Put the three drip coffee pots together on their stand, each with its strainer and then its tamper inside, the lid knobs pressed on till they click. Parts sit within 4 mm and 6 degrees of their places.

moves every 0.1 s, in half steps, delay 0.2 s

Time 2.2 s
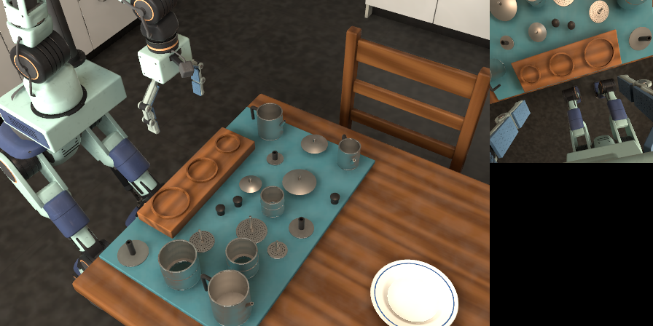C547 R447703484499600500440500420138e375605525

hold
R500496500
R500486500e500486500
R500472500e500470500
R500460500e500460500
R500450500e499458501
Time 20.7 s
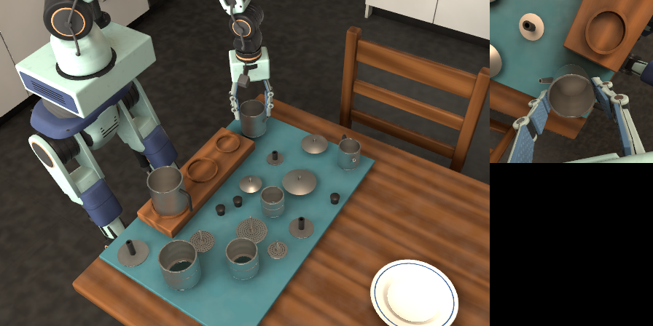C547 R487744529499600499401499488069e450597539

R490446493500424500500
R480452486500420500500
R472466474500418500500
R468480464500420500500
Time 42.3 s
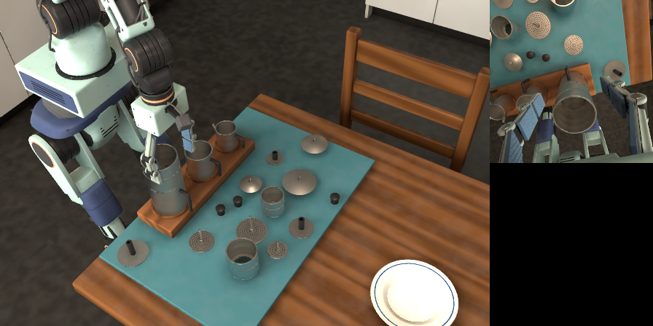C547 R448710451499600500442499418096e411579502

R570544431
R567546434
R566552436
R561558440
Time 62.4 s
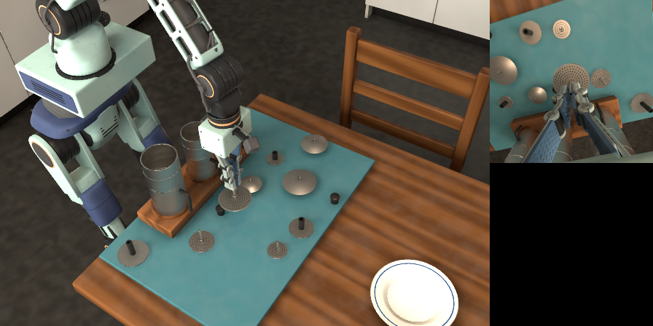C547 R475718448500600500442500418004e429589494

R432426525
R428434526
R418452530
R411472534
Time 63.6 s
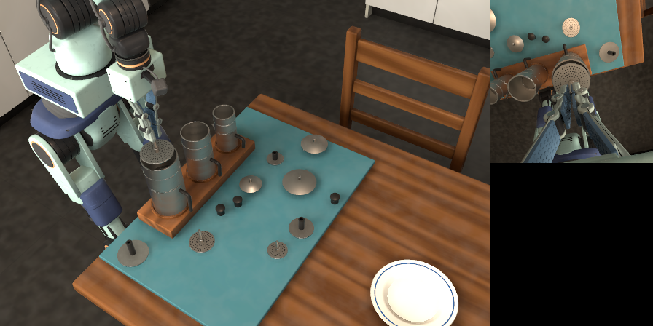C547 R436696463499600500442499418004e396572519

hold
R503512500
R504524501
R503532500
R500536500
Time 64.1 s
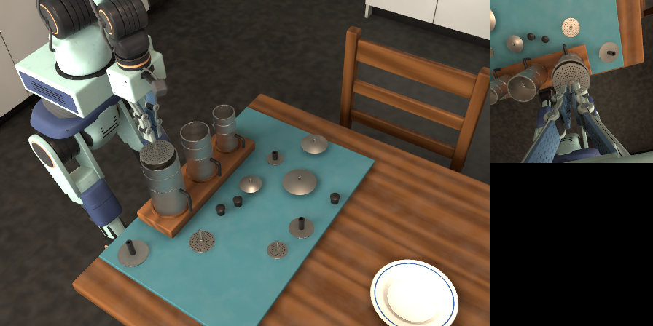C547 R436697463498600500442499418004e397572518

R500542500
R500548500
R500550500
R500550500
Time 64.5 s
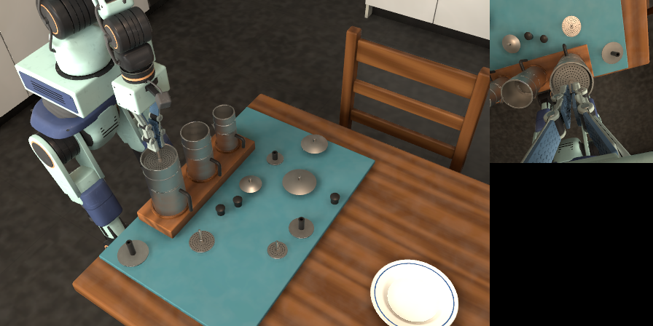C547 R436705463498600500442499418004e401573514

R501542499
R500530500
R500516500
hold
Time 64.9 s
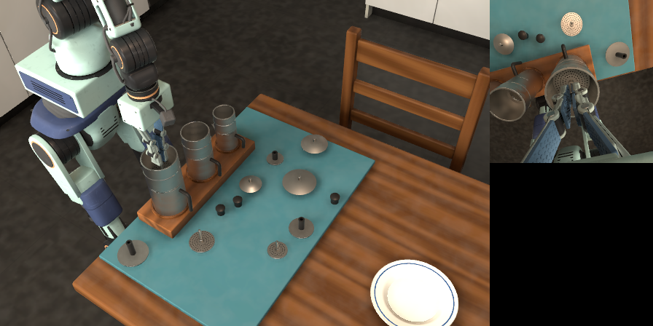C547 R436716463498600500442499418004e407576507

R500502500
hold
R500502500500500500510
R500502500500500500507
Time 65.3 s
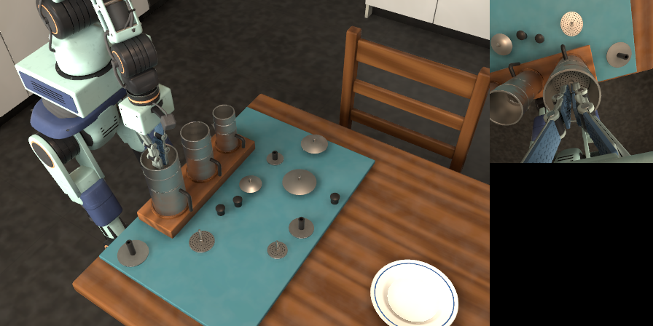C547 R436718463498600500442499418004e408577506

hold
hold
hold
hold
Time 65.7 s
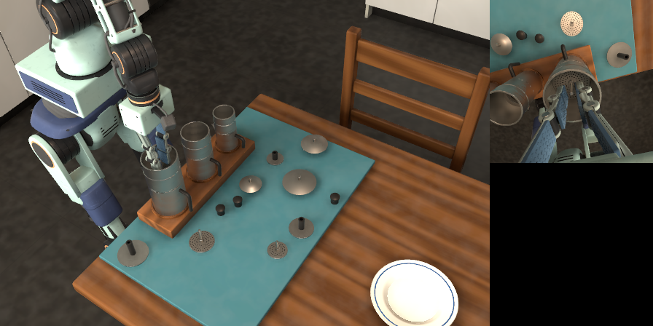C547 R436718463498600500442499418016e408577506

hold
hold
hold
R500478500
R500456500
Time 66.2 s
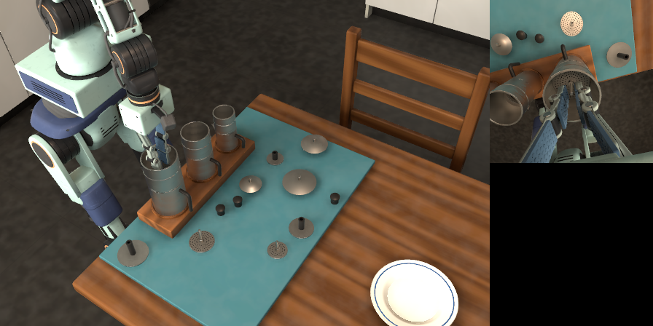C547 R436718463498600500442499418013e408577506

R501446499
R509450494500496500519
R533462474500484500500
R556480451500472500500
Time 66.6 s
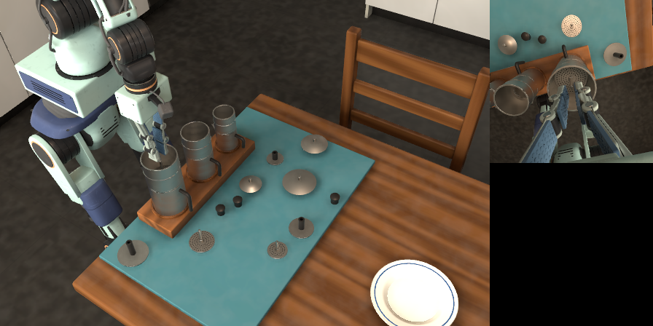C547 R437709462499600499442499418013e404574511

R567514437501464501500
R564546437500458500500
R550570443500454500500
R535586449499454499500
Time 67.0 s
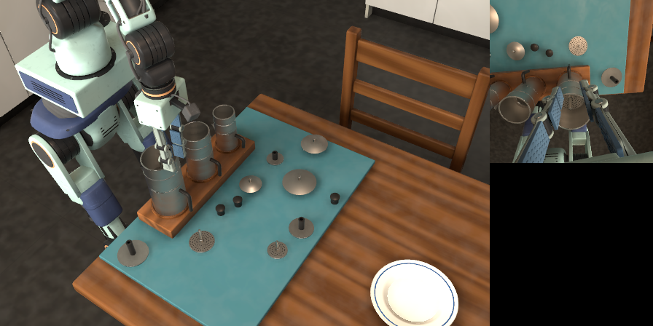C547 R449708452498600500462499407032e409577506

R519598456500454497500
R506602466500456497500
R500594477497464497500
R497582486497472497500
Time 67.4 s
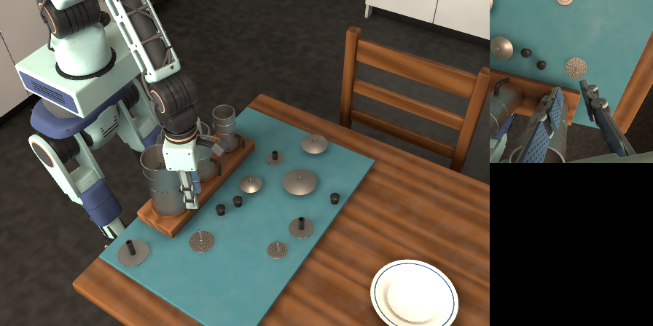C547 R455727441498600501496501400032e420588488

R496558493499482499500
R497538497499490499500
R500518500499494499500
hold
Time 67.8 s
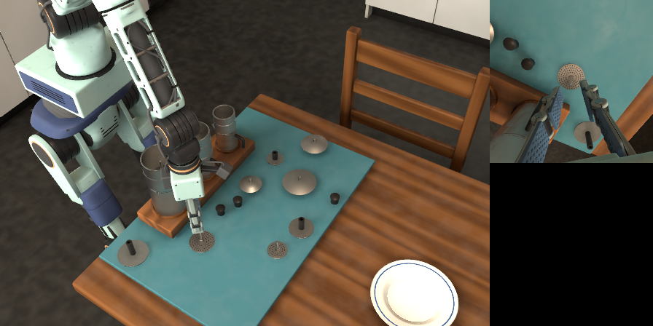C547 R455743438499600500515500401032e424598476

hold
R500500500
hold
R500510500500500500488
R501526501
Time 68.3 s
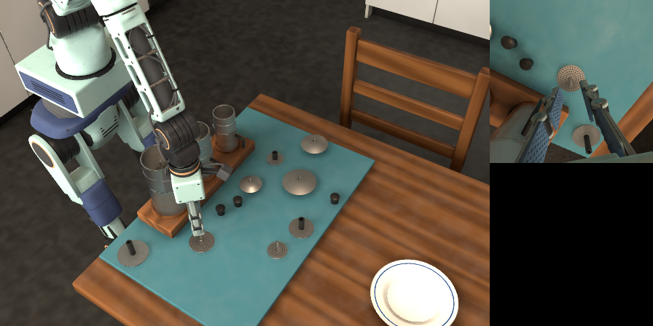C547 R455744439500600499517500401032e425600475

R501534501
R501532499
R500522500
hold
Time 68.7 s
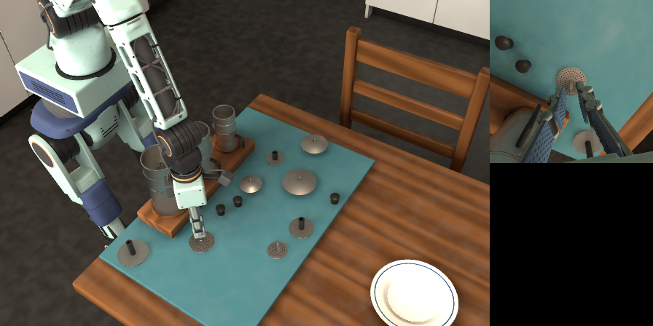C547 R455750439499600500517500401020e426603473

hold
R500500500500500500480
hold
hold
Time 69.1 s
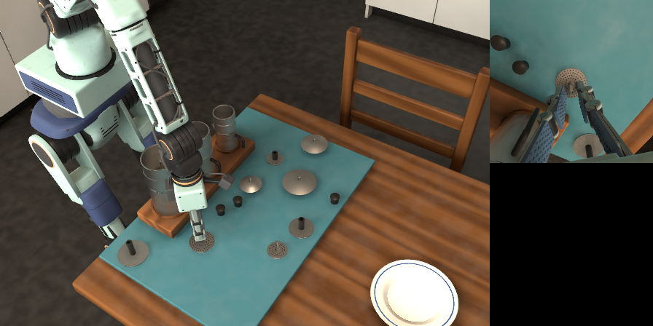C547 R455751439499600499517500401020e427604472

hold
hold
hold
hold
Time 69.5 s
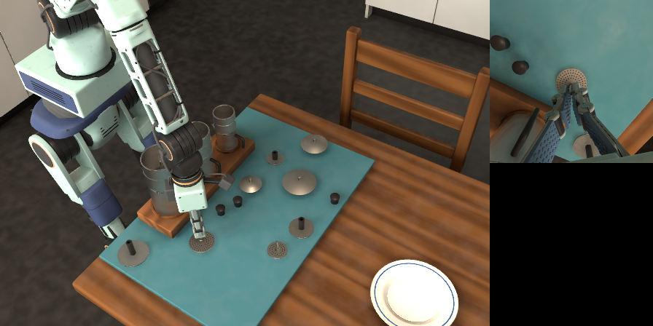C547 R455752439499600499517500401005e427605472

hold
R503480503500502500500
R510460507500504500500e501474530
R524440519500512500500e504462547
R534426529500520500500
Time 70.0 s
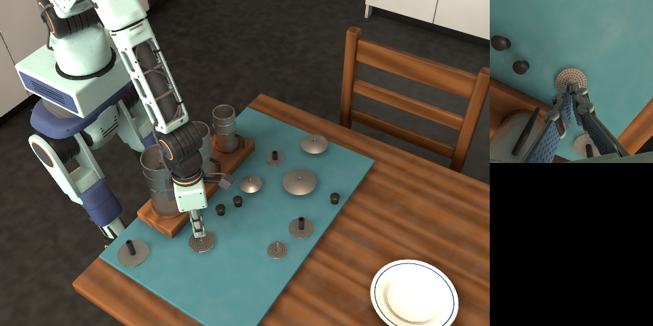C547 R455750439499600500516500401004e427603473

R535418539501526501500
R532418547501530501500
R528420551501530501500
R521420555500532500500
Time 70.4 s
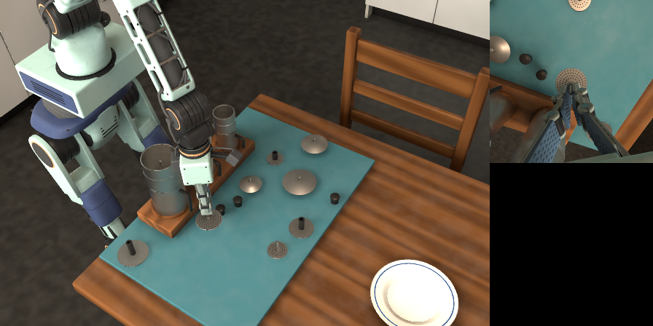C547 R462734445500600499503499400004e427594485

R509422561500534500500
R499426565501534501500
R486434569501532501500
R472442572501532501500
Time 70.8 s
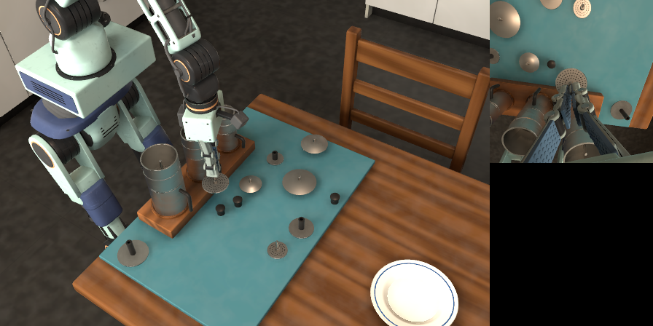C547 R466717457500600498478498403004e422583501

R460456579503530500500
R455472577500528500500
R460490570501522501500
R470504560501516501500
